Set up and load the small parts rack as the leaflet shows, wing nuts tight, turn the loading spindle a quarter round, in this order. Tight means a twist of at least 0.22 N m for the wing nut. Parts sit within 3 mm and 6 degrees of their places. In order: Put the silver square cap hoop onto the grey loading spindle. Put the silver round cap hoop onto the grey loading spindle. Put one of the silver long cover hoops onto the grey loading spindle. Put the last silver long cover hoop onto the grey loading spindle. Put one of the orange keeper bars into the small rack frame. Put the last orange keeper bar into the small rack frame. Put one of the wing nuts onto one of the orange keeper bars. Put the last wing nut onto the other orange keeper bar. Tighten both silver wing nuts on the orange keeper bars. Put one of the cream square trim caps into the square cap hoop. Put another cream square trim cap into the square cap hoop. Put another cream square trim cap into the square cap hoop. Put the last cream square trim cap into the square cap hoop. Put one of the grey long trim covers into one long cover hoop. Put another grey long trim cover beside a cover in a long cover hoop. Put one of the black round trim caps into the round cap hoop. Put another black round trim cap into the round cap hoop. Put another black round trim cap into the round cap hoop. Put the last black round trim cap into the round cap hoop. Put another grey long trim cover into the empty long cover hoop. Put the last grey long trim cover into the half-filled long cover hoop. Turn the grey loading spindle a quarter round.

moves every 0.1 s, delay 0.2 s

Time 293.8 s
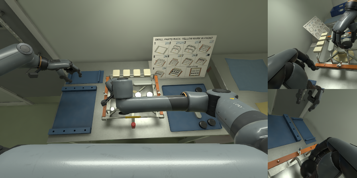C560 R471642329501600501447500585040t517515624i526572625m506571625r487541558e573594292 L416628346523597489424511435024t517482624i526426625m506456575r487460566e371553256 E500560

hold
hold
R499502501
R499505502500501499500
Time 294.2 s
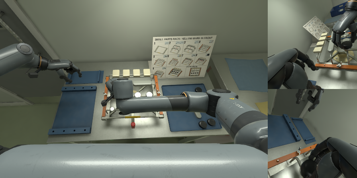C560 R471642329501600501447499585040t517515624i526572625m506571625r487541558e573594292 L416628346523597489424510435024t517482624i526426625m506456575r487460566e371553256 E500560

R499507501
R500507500501500500500
R500508500
R500508500
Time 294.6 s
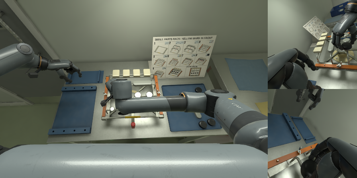C560 R471644329502600501448500585040t517515624i526572625m506571625r487541558e572595292 L416628346523597489424510435024t517482624i526426625m506456575r487460566e371553256 E500560

R500505499
hold
hold
hold
